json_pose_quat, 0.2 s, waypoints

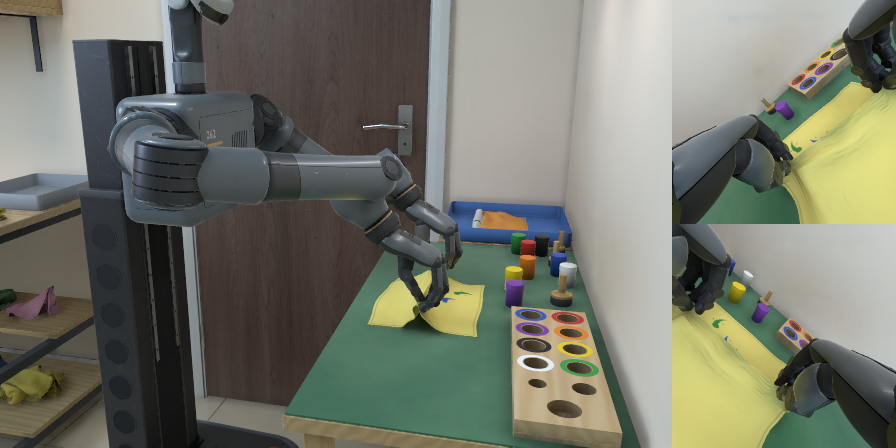R 557 -114 809, 6 0 -100, 99 13 6, 0, tips 17 46 120, 24 56 125, 6 56 124, -13 51 121. L 552 70 810, 5 1 -100, -100 3 -5, 0, tips 16 -48 120, 25 -59 124, 6 -58 124, -13 -53 121. Base. Camera 741 -1118 1220, -31 91 -26, 95 32 -1
{"right": {"position": [0.557, -0.114, 0.809], "rotation": [0.021, 0.659, 0.752, 0.020], "gripper": 0.000, "thumb": [0.017, 0.046, 0.120], "index": [0.024, 0.056, 0.125], "middle": [0.006, 0.056, 0.124], "ring": [-0.013, 0.051, 0.121]}, "left": {"position": [0.552, 0.070, 0.810], "rotation": [0.021, -0.697, 0.716, -0.017], "gripper": 0.000, "thumb": [0.016, -0.048, 0.120], "index": [0.025, -0.059, 0.124], "middle": [0.006, -0.058, 0.124], "ring": [-0.013, -0.053, 0.121]}, "base": [0.000, 0.000, 0.000]}

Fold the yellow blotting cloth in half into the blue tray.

{"right": {"position": [0.557, -0.114, 0.825], "rotation": [0.022, 0.659, 0.751, 0.022], "thumb": [0.023, 0.076, 0.102], "index": [0.022, 0.033, 0.113], "middle": [0.006, 0.045, 0.118]}, "left": {"position": [0.552, 0.070, 0.825], "rotation": [0.021, -0.697, 0.716, -0.019], "thumb": [0.022, -0.075, 0.103], "index": [0.023, -0.036, 0.114], "middle": [0.006, -0.047, 0.119]}}
